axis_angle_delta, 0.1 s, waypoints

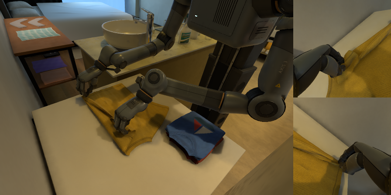R 597 -192 811, 25 6 -97, 94 20 26, 0, tips 18 48 119, 24 55 124, 6 56 124, -13 52 121. L 505 69 810, 17 5 -98, -96 -22 -17, 0, tips 18 -46 120, 25 -59 125, 6 -57 124, -13 -53 121. Base. Camera 615 430 1274, -38 -67 -64, -89 45 6

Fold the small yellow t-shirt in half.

right position: 0.0 0.0 0.0; thumb: 0.3 1.5 -0.7; index: -0.1 -1.2 -0.5; middle: 0.0 -0.6 -0.3; ring: 0.0 0.1 0.0
left position: -1.0 -0.3 0.1; thumb: 0.2 -1.7 -0.8; index: -0.1 1.5 -0.7; middle: 0.0 0.7 -0.4; ring: 0.0 -0.1 0.0
base: 0.0 0.0 0.0
